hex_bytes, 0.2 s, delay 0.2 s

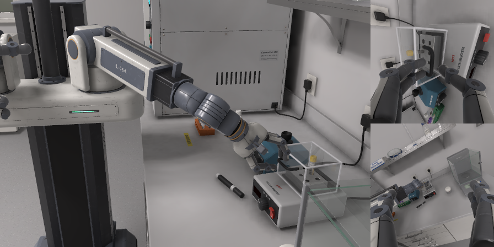R -276 146 553, 97 18 17, 9 39 -92, 126, tips 0 -75 146, 12 74 147, -12 74 147. L 243 451 836, 73 65 21, -62 76 -17, 22, tips 0 20 145, 12 -19 147, -12 -19 146. Camera 612, 0 38 92, 100 0 0

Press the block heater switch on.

8008008008008008000008008008008008008008008008008007FF808800800800D44800800800800800800800800800
